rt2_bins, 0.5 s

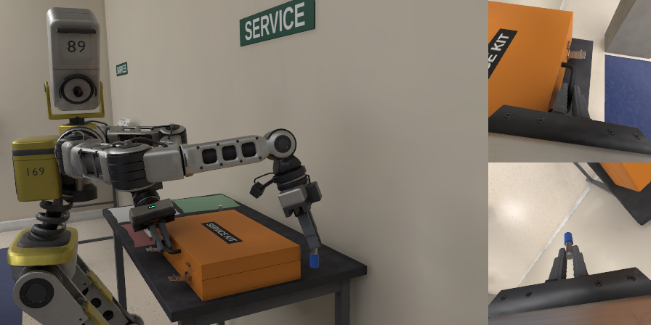R 510 -572 147, 29 -18 -94, 54 84 0, 12. L 240 -268 69, 21 -69 -69, -98 -16 -14, 10. Base. Camera 130 -1377 450, 28 95 -16, 96 -29 -3

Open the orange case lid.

0 128 128 128 128 128 128 255 131 129 153 129 121 129 237 128 128 128
